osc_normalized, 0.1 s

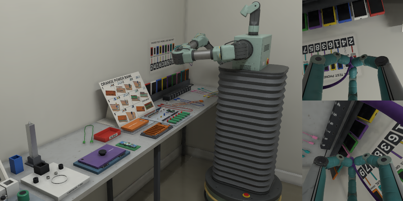R 617 -223 278, 56 0 -83, 83 0 56, 7, tips 0 -9 131, 11 5 133, -12 6 132. L 580 27 356, 85 1 -53, -19 94 -27, 9, tips 0 6 132, 14 -7 132, -14 -7 132. Base. Camera -467 1975 679, 52 -80 -29, -84 -54 0

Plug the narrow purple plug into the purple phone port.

[0.022, -0.001, 0.000, -0.002, 0.017, -0.001, 0.91, 0.000, 0.000, 0.000, 0.000, 0.000, 0.000, 0.000, 0.000, 0.000, 0.003, -0.059, -0.139, -0.146, 0.090, 0.133, 1.00, 0.000, -0.034, -0.037, 0.006, 0.010, 0.019, -0.012, 0.012, 0.022, 0.000, 0.000, 0.000]
